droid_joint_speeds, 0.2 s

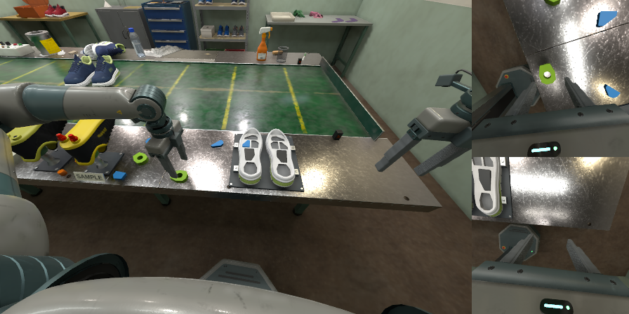R joints -45 109 58 125 -72 91 -129, 440 -392 208, 0 0 -100, 0 -100 0, 88. L joints 97 58 -100 131 -90 84 -21, 455 273 76, 0 -1 -100, 100 -8 0, 75. Torso joints 712. Base. Head 8 49. Camera 130 11 547, 64 9 -76, 14 -99 0

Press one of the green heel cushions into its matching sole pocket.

[0.00, 0.00, 0.00, 0.00, 0.00, 0.00, 0.00, 0.31, -0.07, 0.07, -0.03, 0.04, -0.11, -0.03, 0.12, 0.41, 0.000, 0.000, 0.000, 0.00, 0.00, 0.00]
